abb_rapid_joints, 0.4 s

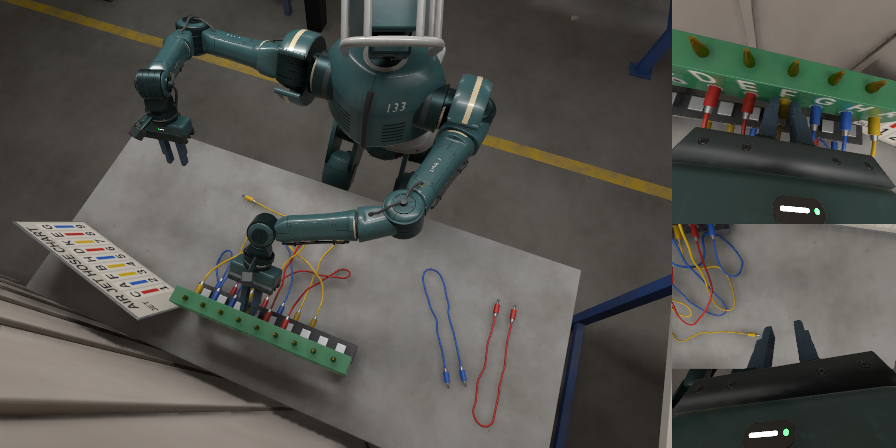R joints 123 97 -99 119 -86 95 13, 361 -432 1033, 32 6 -95, 17 -99 0, 28. L joints 93 -9 -98 59 -128 71 77, 629 -109 960, 71 1 -71, -1 -100 -2, 15. Torso joints 348. Base. Camera 742 191 1935, -36 -18 -91, -37 93 -3
T_ROB_R: MoveAbsJ [122.9,97.1,-98.5,119.1,-85.6,94.6,13.3], vmax, fine, tool0;
T_ROB_R: g_MoveTo 28.4;
T_ROB_L: MoveAbsJ [92.6,-9.4,-97.6,59.2,-127.7,71.1,76.7], vmax, fine, tool0;
T_ROB_L: g_MoveTo 15.5;
Set_torso [347.8];
Set_base [0.0,0.0,0.0];

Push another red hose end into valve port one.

T_ROB_L: MoveAbsJ [92.7,-9.2,-97.6,59.7,-127.7,71.3,77.0], vmax, fine, tool0;
T_ROB_L: g_MoveTo 27.9;
